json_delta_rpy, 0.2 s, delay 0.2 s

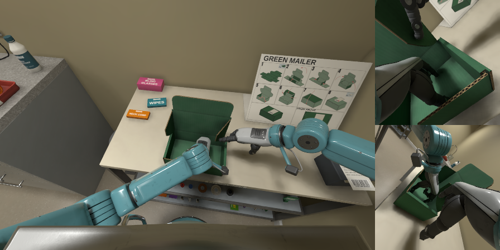R 385 -175 123, 21 13 -97, 34 92 20, 71, tips 15 -12 123, 17 104 124, 6 44 74. L 397 -65 17, 0 -2 -100, -98 18 -1, 44, tips 14 -6 125, 15 -86 126, 6 -44 70. Base. Head 0 54. Camera 117 0 623, 58 0 -81, 0 -100 0

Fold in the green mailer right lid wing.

{"right": {"position": {"x": 20.4, "y": 6.0, "z": 0.9}, "rotation": {"roll": -1.0, "pitch": 0.2, "yaw": 0.3}, "grip": 0.75}, "left": {"grip": 0.49, "middle": {"middle_x": 0.0, "middle_y": 0.1, "middle_z": 1.0}}}
